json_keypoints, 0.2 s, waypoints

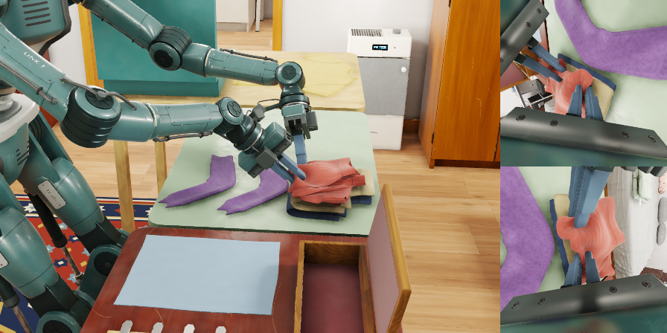R 631 9 794, 70 20 -69, 69 10 72, 8. L 635 81 791, 22 -64 -73, 5 76 -65, 8. Base. Camera 762 -1235 1414, -17 89 -43, 98 18 0
{"right": {"points": [547.4, -14.3, 876.3, 621.4, 7.8, 783.4, 640.9, 10.6, 803.9]}, "left": {"points": [607.8, 158.0, 879.0, 635.3, 91.5, 782.0, 633.9, 70.6, 799.9]}, "base": [0.0, 0.0, 0.000]}

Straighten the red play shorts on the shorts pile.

{"right": {"points": [548.1, -14.9, 874.9, 622.6, 8.3, 783.0, 639.5, 10.6, 800.5]}, "left": {"points": [608.2, 158.2, 878.2, 635.1, 91.3, 781.4, 633.8, 71.3, 798.4]}, "base": [0.2, 0.3, 0.000]}
